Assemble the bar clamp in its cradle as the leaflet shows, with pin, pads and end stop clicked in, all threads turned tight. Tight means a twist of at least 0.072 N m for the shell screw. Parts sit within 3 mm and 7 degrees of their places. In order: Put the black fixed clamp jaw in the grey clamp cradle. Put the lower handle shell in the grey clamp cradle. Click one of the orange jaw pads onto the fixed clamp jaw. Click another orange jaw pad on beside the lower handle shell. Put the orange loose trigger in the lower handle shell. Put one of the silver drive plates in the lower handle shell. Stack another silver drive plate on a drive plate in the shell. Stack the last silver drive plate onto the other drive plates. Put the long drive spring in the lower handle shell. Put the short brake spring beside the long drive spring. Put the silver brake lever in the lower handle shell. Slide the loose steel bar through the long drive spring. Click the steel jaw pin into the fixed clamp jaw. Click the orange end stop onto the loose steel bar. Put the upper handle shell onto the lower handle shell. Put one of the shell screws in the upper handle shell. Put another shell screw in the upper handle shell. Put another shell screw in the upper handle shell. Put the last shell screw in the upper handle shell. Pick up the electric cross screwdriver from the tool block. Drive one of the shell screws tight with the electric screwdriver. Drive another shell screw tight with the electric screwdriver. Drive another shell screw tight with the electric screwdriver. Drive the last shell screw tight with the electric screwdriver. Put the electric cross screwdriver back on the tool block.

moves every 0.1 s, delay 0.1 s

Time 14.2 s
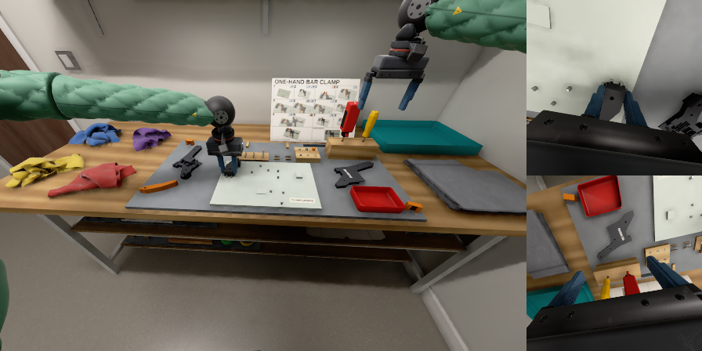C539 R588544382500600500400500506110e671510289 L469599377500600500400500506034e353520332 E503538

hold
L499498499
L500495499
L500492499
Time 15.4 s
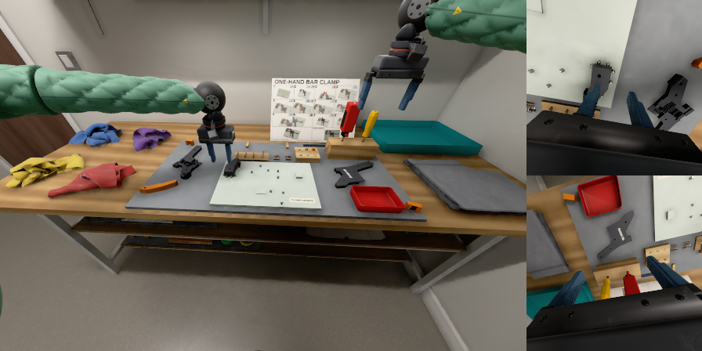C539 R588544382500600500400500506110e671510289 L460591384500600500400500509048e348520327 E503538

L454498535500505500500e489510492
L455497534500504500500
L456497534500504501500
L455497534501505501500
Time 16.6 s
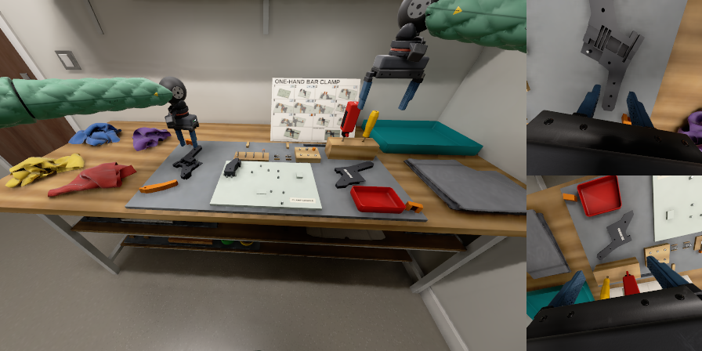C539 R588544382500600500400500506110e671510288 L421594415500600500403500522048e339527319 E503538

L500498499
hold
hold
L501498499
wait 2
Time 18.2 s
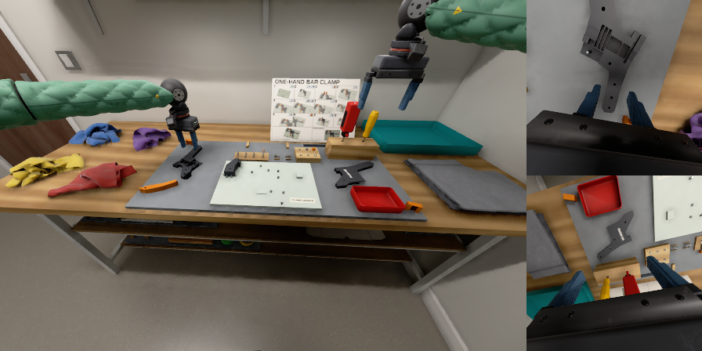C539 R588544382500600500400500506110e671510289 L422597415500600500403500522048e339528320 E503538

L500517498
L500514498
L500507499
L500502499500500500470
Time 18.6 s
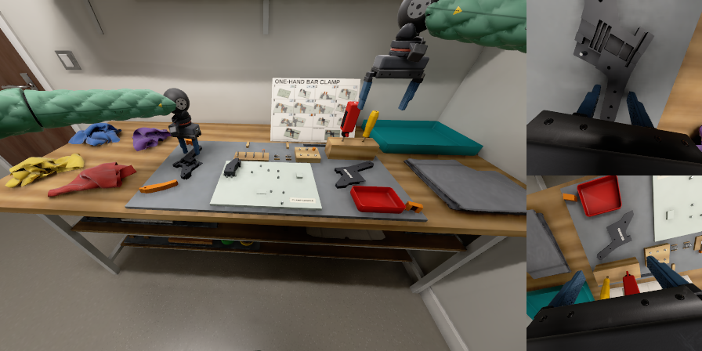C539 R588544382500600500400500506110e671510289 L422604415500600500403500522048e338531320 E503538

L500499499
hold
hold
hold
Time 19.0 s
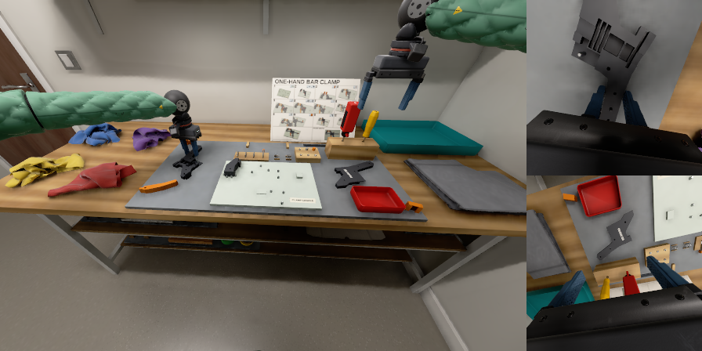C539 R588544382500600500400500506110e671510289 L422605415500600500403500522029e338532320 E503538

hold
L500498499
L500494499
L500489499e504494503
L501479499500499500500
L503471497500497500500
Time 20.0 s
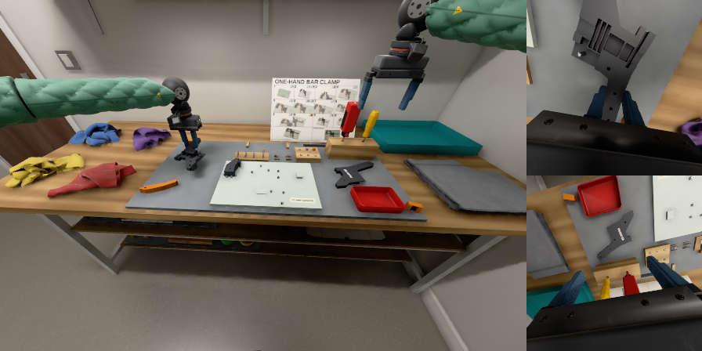C539 R588544382500600500400500506110e672510289 L426593412500600500400500503029e339526320 E503538

L534498478500462500500e514490512
L533499478500462499500e514492512
L533498478499462499500e515492513
L533498478499462499500e516492514
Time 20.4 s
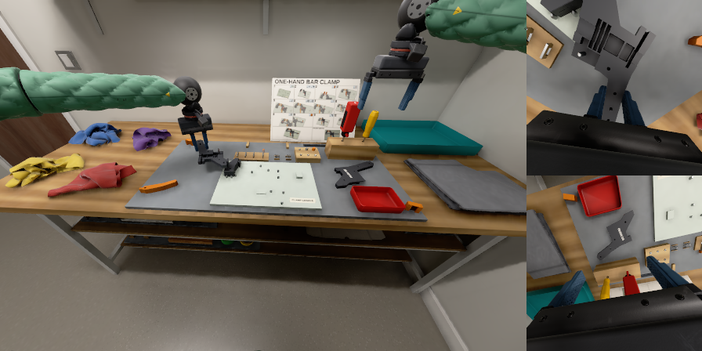C539 R588544382500600500400500506110e671510289 L440592403500600501412500452029e343521322 E503538

L533498478500463500500e517491514
L533499478500462500500e518490514
L533499478500462500500e519490514
L532498479500463499500e520490514
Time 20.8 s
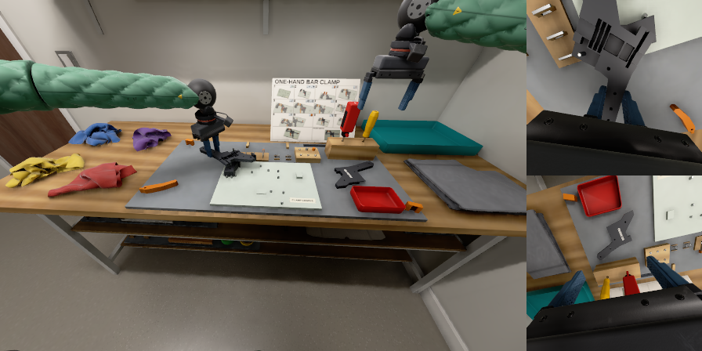C539 R588544382500600500400500506110e671510289 L454592394499600500450500413029e349516326 E503539

L533498478500461499500e521488514
L533498478500461499500e523488515
L532499478500462499500e524488515
L532499478500462500500e526488515
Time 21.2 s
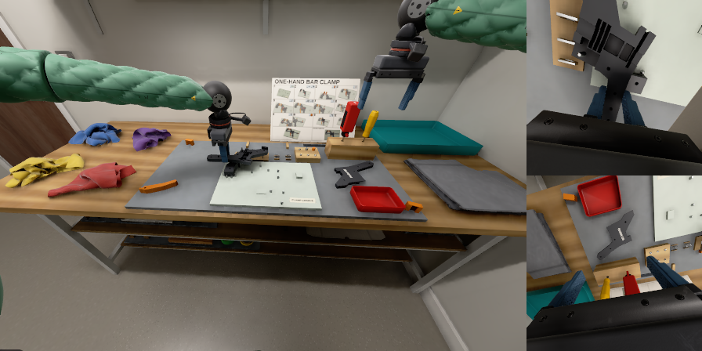C539 R588544382500600500400500506110e671510289 L467592386499600500503500400029e356510331 E503538

L533498478500462500500e528486515
L532499479500462499500e528487514
L532498478500462499500e529486513
L531498479500463499500e529486512
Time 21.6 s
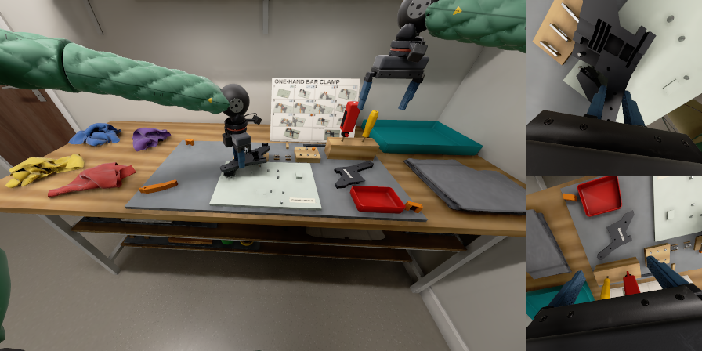C539 R588544382500600500400500506110e671510288 L481593377499600500554500416029e366503335 E503538

L533498478500462500500e532483512
L532499478500462500500e534484512
L533499478501462500500e536483511
L532498479501462500500e537483509
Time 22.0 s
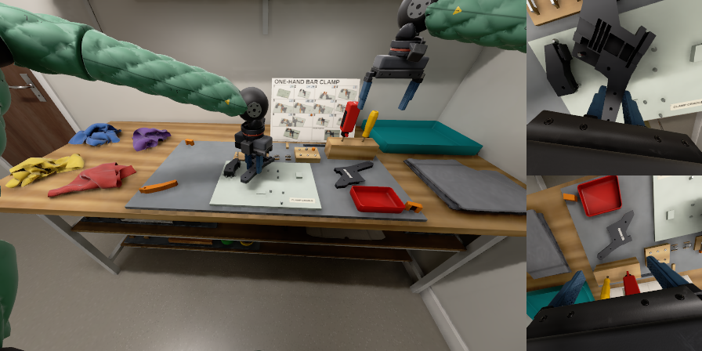C539 R588544382500600500400500506110e671510289 L494593369499600499590500456029e379495339 E503538

L532499479500462499500e538483508
L529502480500464499500
L520508485500475500500
L510513492501487500500
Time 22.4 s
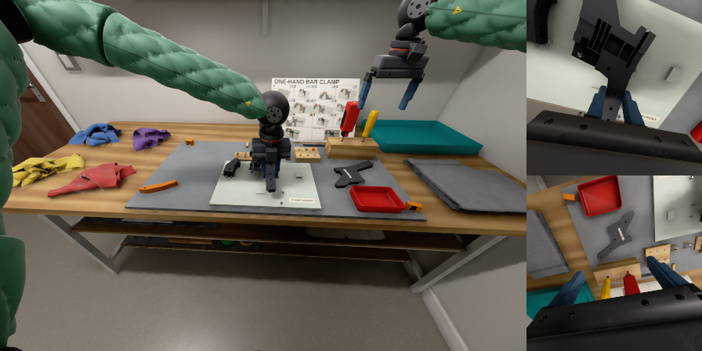C539 R588544382500600500400500506110e671510289 L507593361500600499600500507029e393487341 E503538

L503509497
L499502499500499500500
hold
hold
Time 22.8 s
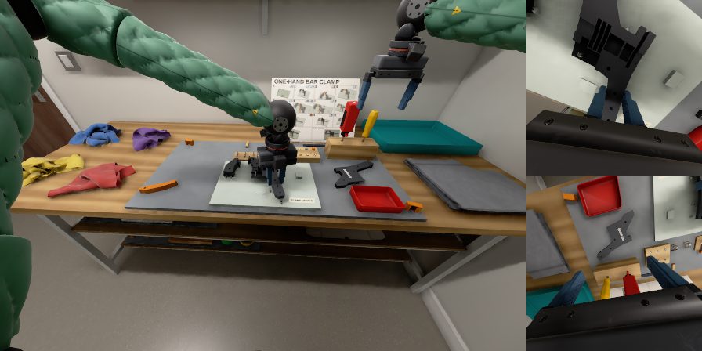C539 R588544382500600500400500506110e670510289 L510597358500600499598500519029e397487342 E503538

hold
hold
hold
hold
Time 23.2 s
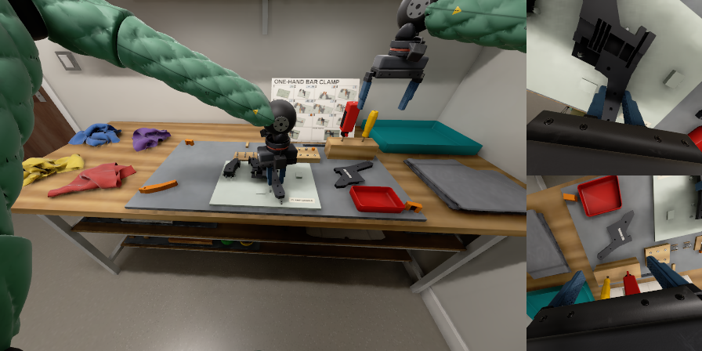C539 R588544382500600500400500506110e671510289 L510597359500600499598501519029e397487342 E503538

L498499499
hold
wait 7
L499499499
L499500499501500500500
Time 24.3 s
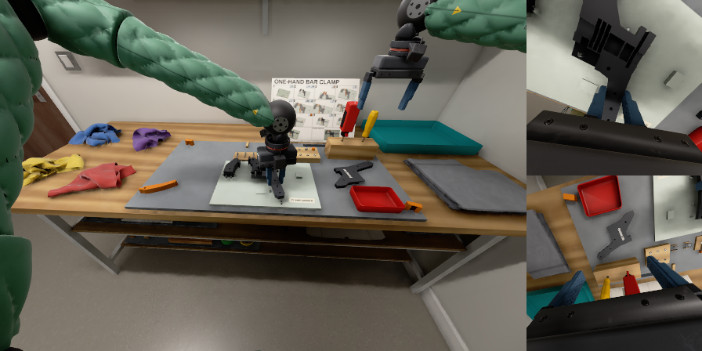C539 R588544382500600500400500506110e671510289 L510597359500600499598501519029e397487342 E503538

L499501499
L499502499
L499502500501500500500
L499502500
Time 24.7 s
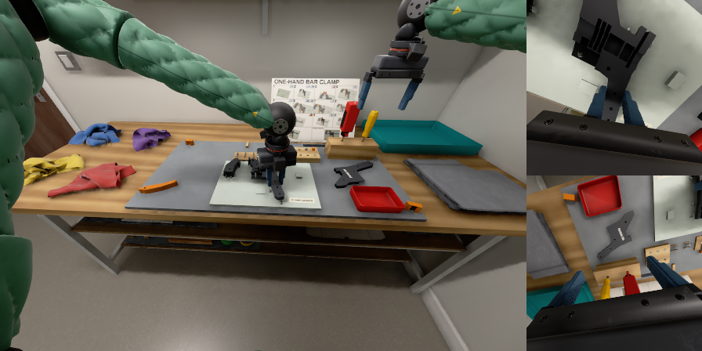C539 R588544382500600500400500506110e671510289 L510599358500600500598500519029e397487343 E503538

L499501499
L499501499
L499501499
L499502499
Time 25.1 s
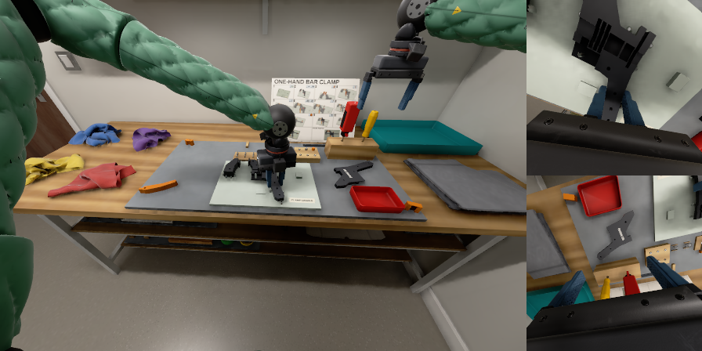C539 R588544382500600500400500506110e671510289 L510600359500600500598500519029e398487343 E503538

L499503499
L499504499
L499502499
hold
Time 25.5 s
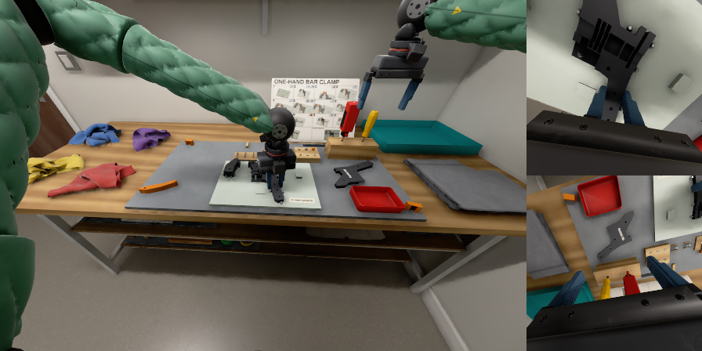C539 R588544382500600500400500506110e671510289 L510602359500600500598500519029e398488344 E503538

hold
L499498499
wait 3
R502503494500501500460 L499499499500500500510
R505509488500502500460 L499498499500500500507
R510518480500504500460 L499494499
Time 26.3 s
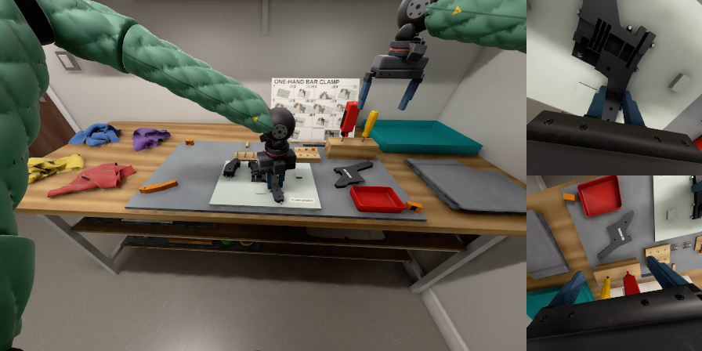C539 R588545381500600500400500506110e671510288 L510602359500600500598500519029e398488344 E503538

R514524473500506500460 L499489499
R518530467500507500463 L499486499
R519533464500507500500e521523470 L498485499
R519535463500508500500e520524468 L493483500
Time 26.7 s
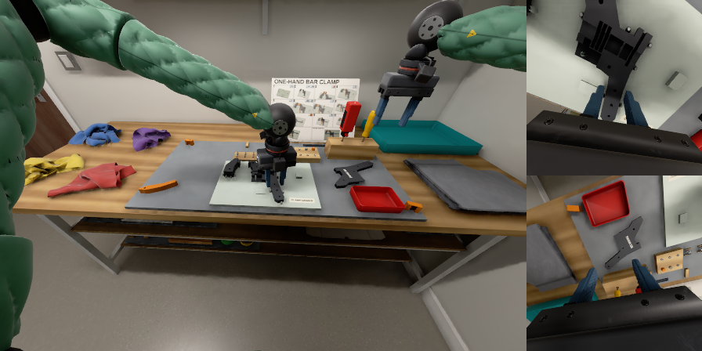C539 R594555371500600500401500514051e678518279 L510598359500600500598500519036e397487343 E503538

R519534463500508500500e519526467 L484480502
R519534463500508500500e518528466 L468482504
R520534463500507500500 L454485506
R520535462500507500500 L444487506
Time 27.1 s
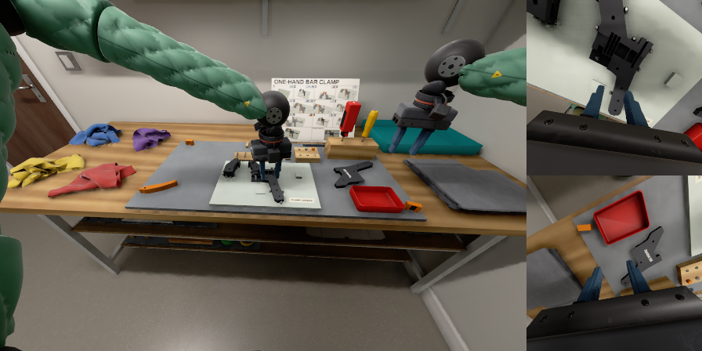C539 R602570357500600500403500525043e686528264 L503591360500600500598500519036e389485338 E503539

R519534464499508500500 L443487506e451508475
R518532467499507499500 L443487507e452508472
R516529471500506499500 L444487507e454511472
R510525481500504500500 L443487507e454514471
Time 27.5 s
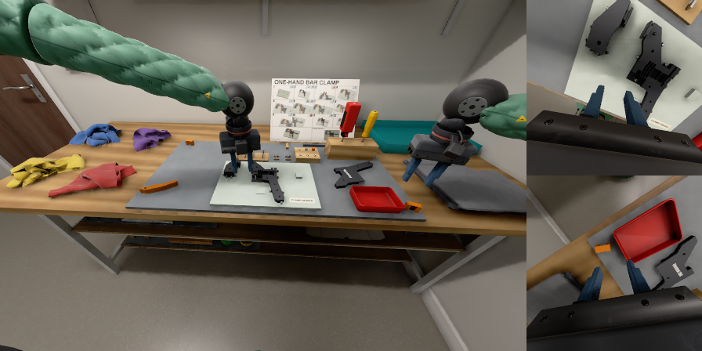C539 R611585342500600500406500535043e693541247 L481586363500600500598500519036e367488327 E503538

R504518491 L443486507e457515470
R500510498 L443487508e458519470
L443487508e456533473
L442487507
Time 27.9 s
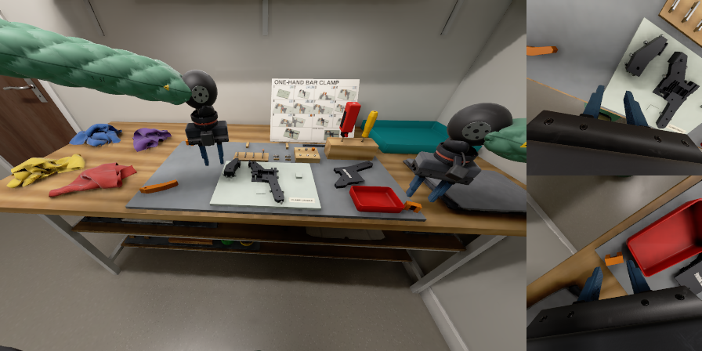C539 R614593338500600500408500538043e694546241 L458581367500600500598500519036e347494313 E503538

L443487507
L444486507
L443486507e472519468
L443487507e473527471
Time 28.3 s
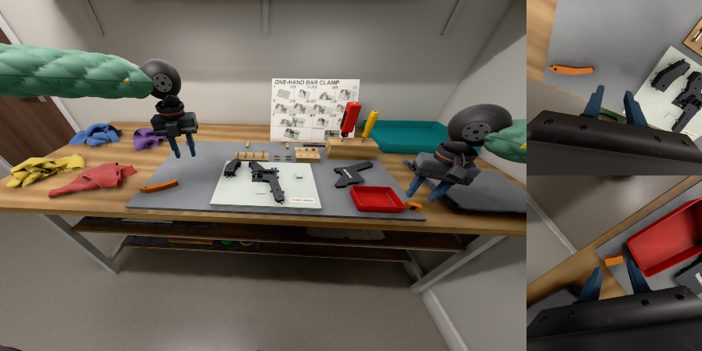C539 R614593338500600500408500538043e695546241 L435576370500600500598500519036e331507299 E503538

R499498499 L443487507e475533475
L445489507e479529477
L452491506e485519480
L468499504e492512489
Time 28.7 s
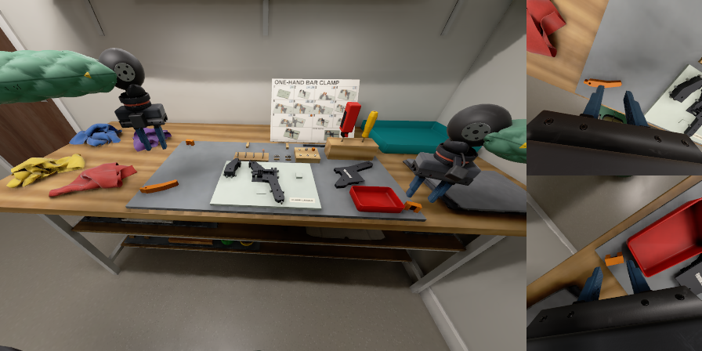C539 R614593338500600500408500538043e695546241 L412572373500600500598500519036e320519287 E503538

L484507501e497507497
L494507500
hold
hold
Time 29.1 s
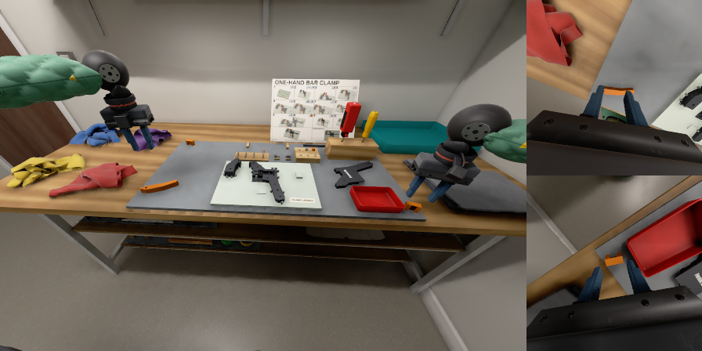C539 R614593338500600500408500538043e695546241 L403573375500600500598500519036e317523282 E503538

hold
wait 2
R500498498 L501499499
R500497498
hold
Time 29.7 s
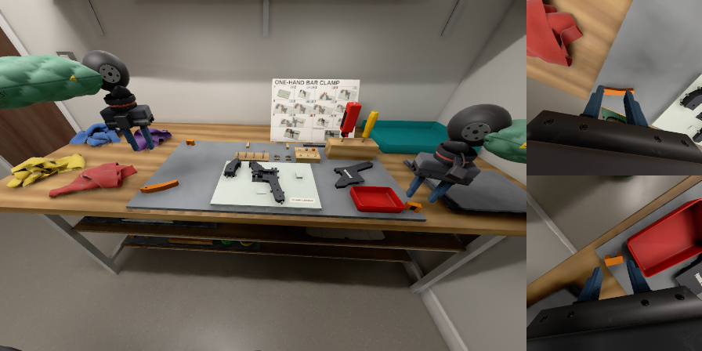C539 R614593338500600500408500538043e695546241 L403573375500600500598500519036e317523282 E503538

hold
R499499499
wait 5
R500504500500501500500
R500510500
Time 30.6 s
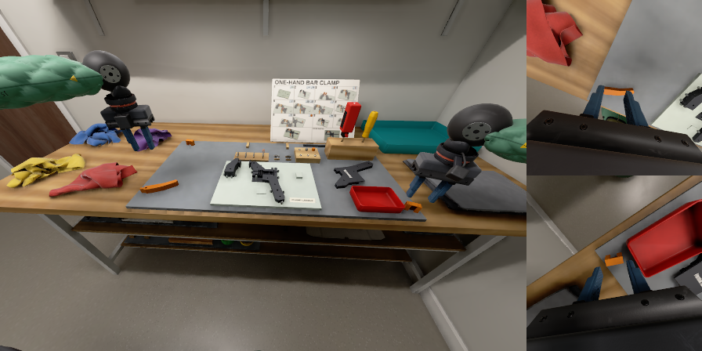C539 R614593338500600500408500538043e695546241 L403573375500600500598500519036e317523282 E503538

R500515500500501500500
R500516500
R500515500
R500512499
